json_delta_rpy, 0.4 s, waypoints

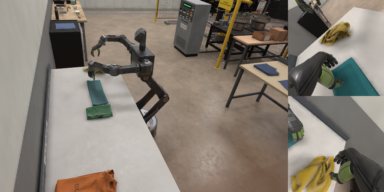R 445 -389 1024, 1 0 -100, 100 -1 1, 36, tips 15 21 124, 21 72 125, 4 72 125, -13 73 122, -28 75 109. L 519 -124 883, -1 11 -99, -1 99 11, 51, tips 15 -14 125, 21 -80 126, 4 -80 126, -13 -80 122, -28 -83 109. Base. Camera 718 1778 2001, -32 -75 -58, -94 34 8

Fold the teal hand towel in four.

{"right": {"position": {"x": 0.2, "y": 0.3, "z": 0.0}, "grip": 0.38, "thumb": {"thumb_x": 0.0, "thumb_y": 0.4, "thumb_z": 0.0}, "index": {"index_x": 0.0, "index_y": -0.1, "index_z": 0.0}, "middle": {"middle_x": -0.2, "middle_y": -0.5, "middle_z": -0.1}, "ring": {"ring_x": 0.0, "ring_y": 0.1, "ring_z": 0.0}, "little": {"little_x": 0.1, "little_y": -0.3, "little_z": 0.0}}, "left": {"position": {"x": 0.2, "y": -2.8, "z": -46.8}, "rotation": {"roll": 1.5, "pitch": -0.2, "yaw": -0.8}, "grip": 0.54, "thumb": {"thumb_x": 0.1, "thumb_y": -0.2, "thumb_z": 0.1}, "index": {"index_x": 0.0, "index_y": 0.3, "index_z": 0.0}, "middle": {"middle_x": 0.0, "middle_y": 0.4, "middle_z": 0.0}, "ring": {"ring_x": 0.0, "ring_y": 0.4, "ring_z": 0.0}, "little": {"little_x": 0.1, "little_y": 0.3, "little_z": 0.0}}}
